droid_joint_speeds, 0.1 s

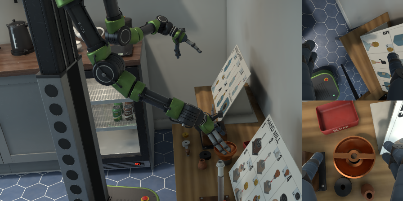R joints 2 13 51 62 -54 31, 617 -142 105, 61 9 -79, 14 -99 0, 111, tips 0 -65 146, 12 63 147, -12 63 147. L joints 64 -1 91 59 -73 79, 393 570 228, 38 18 -90, 88 -37 30, 126, tips 0 75 145, 12 -74 147, -12 -74 147. Torso joints 844. Base. Camera 670 -1432 974, -23 86 -45, 97 20 -10

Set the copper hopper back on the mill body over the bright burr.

[0.00, 0.14, -0.36, 0.15, 0.11, -0.25, 0.12, 0.000, 0.000, 0.000, 0.000, 0.000, 0.000, 0.000, 0.000, 0.000, 0.00, 0.00, 0.00, 0.00, 0.00, 0.00, 0.00, 0.000, 0.000, 0.000, 0.000, 0.000, 0.000, 0.000, 0.000, 0.000, 0.000, 0.000, 0.000, 0.00]
